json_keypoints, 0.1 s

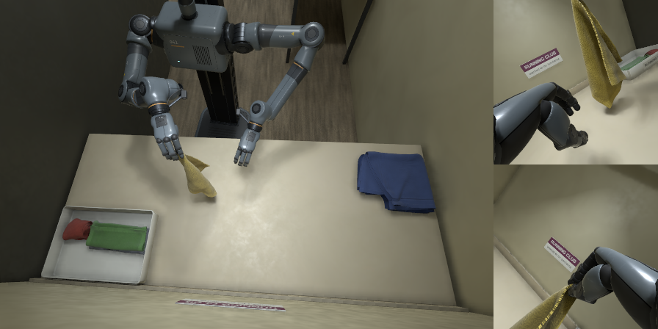R 658 122 438, 49 25 -84, 75 37 55, 0, tips 15 36 124, 24 50 125, 6 53 126, -13 48 121. L 517 280 164, 37 -23 -90, -92 4 -39, 42, tips 17 -18 124, 26 -76 125, 6 -76 125, -15 -76 121. Base. Camera 964 431 1196, -37 -10 -92, -18 98 -4
{"right": {"points": [599.4, 91.5, 538.7, 650.1, 118.2, 432.8, 665.2, 125.6, 443.8], "thumb": [15.3, 36.1, 124.4], "index": [23.8, 50.4, 124.9], "middle": [5.6, 53.0, 125.9], "ring": [-12.6, 47.6, 121.3]}, "left": {"points": [472.7, 308.1, 272.1, 488.7, 281.6, 152.1, 545.8, 279.3, 176.2], "thumb": [16.7, -17.6, 123.7], "index": [26.2, -76.0, 124.7], "middle": [5.6, -76.1, 124.6], "ring": [-15.2, -76.3, 120.8]}, "base": [0.0, 0.0, 0.000]}

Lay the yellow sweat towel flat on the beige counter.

{"right": {"points": [599.4, 91.6, 538.9, 650.1, 118.3, 433.0, 665.1, 125.7, 443.9], "thumb": [20.4, 68.5, 109.4], "index": [21.9, 32.9, 117.3], "middle": [5.6, 41.0, 119.8], "ring": [-12.6, 47.9, 121.3]}, "left": {"points": [488.2, 304.9, 282.8, 495.6, 272.7, 163.6, 553.1, 275.5, 181.7], "thumb": [16.7, -18.5, 123.7], "index": [26.3, -75.8, 124.7], "middle": [5.6, -75.1, 124.6], "ring": [-15.3, -76.1, 120.8]}, "base": [0.1, 0.0, 0.000]}
